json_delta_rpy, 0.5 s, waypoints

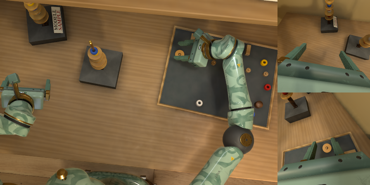R 705 -237 73, 15 69 -71, 98 -20 0, 47. L 503 248 218, 64 24 -73, 8 -97 -24, 110. Base. Camera 323 -120 1154, 19 2 -98, 10 -100 0

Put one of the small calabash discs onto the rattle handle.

{"right": {"position": {"x": 2.8, "y": -7.1, "z": -30.0}, "rotation": {"roll": -0.3, "pitch": -0.1, "yaw": -0.1}}, "left": {"position": {"x": 0.1, "y": 0.3, "z": -0.2}}}
